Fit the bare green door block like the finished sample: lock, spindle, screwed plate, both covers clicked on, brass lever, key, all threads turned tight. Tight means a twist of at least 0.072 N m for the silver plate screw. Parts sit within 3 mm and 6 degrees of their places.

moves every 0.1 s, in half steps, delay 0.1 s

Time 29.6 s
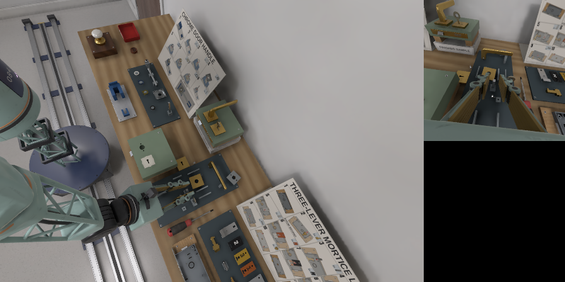C567 R496707277569564534544501410029e425536260

hold
hold
hold
hold
hold
R498476501
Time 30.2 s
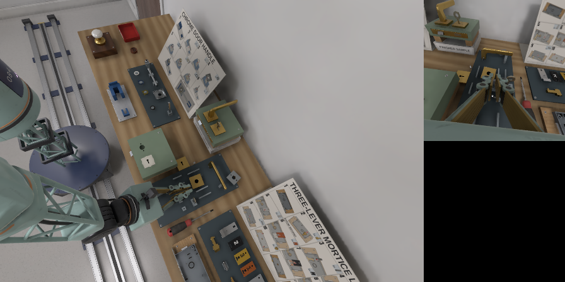C567 R496707277569564534544501410006e425536260

R494452505
R471434526
R448432551
R431440567
R421454574
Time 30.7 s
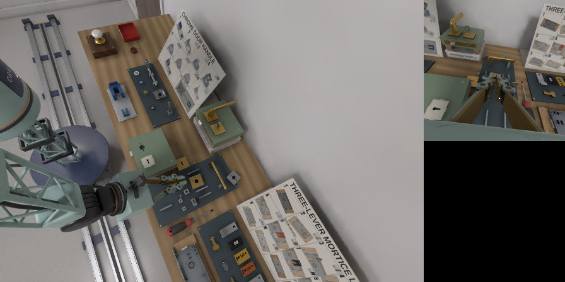C567 R488693284569565532543499410006e422522263

R418466577
R416472581
R414480582
R414488582
R414498582
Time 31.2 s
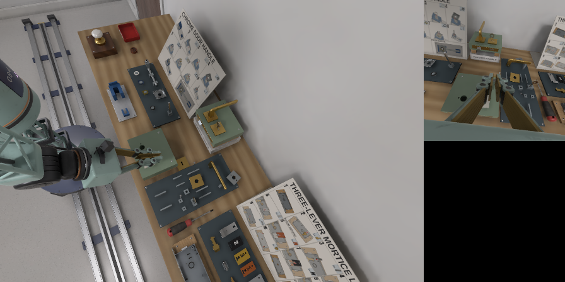C567 R465684306569565532542499409006e420513267

R419512579
R440532558
R464544536
R484534517
hold
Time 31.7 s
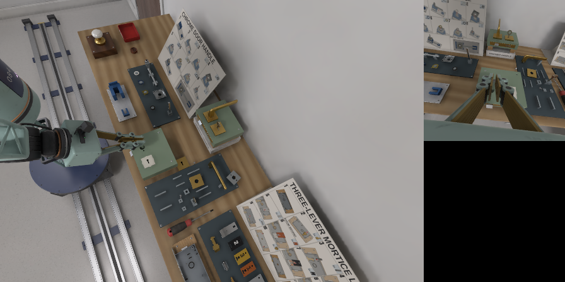C567 R449690321569564533543500410006e424525264

hold
R500500500498500501500
hold
hold
R498514501
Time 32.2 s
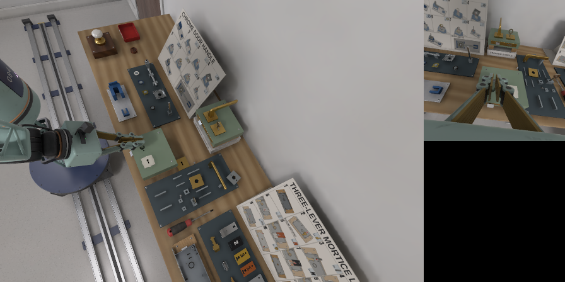C567 R448691321569564534544500410006e425527263

R498528501
R500526500
R499516498
hold
hold
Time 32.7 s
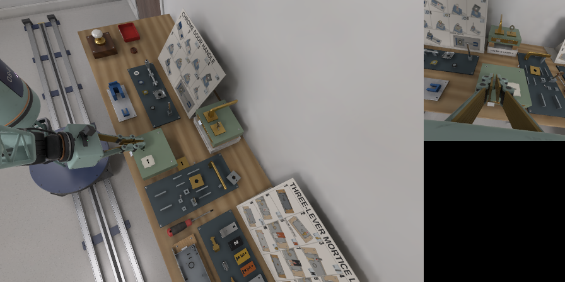C567 R448696321569564534544500410006e426533261

hold
R500500500
R500502500
R500510500
R500520500
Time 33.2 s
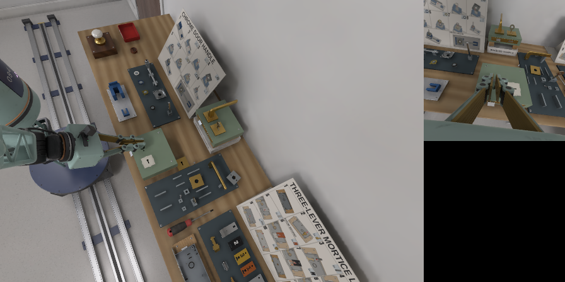C567 R448696321569564534544500410006e426534262

R500522500
R500518500500500500513
R500510500
hold
hold
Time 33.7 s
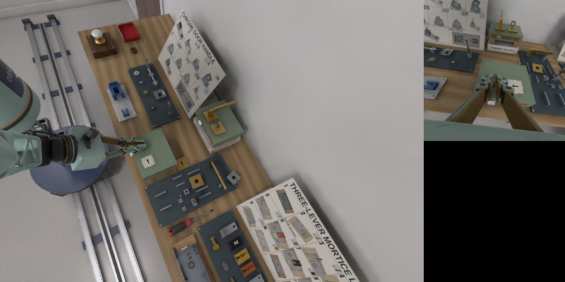C567 R448701321569564534544500410010e427539260

hold
hold
hold
hold
R492472493500500500535
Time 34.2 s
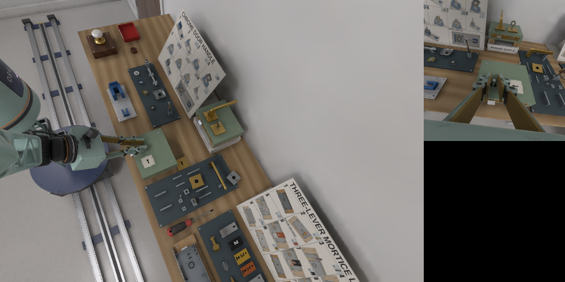C567 R448701321569564534544500410019e427539260

R494444483
R529440469500498500500
R578458460501494502500
R606476457499492503500
R611486457497492504500
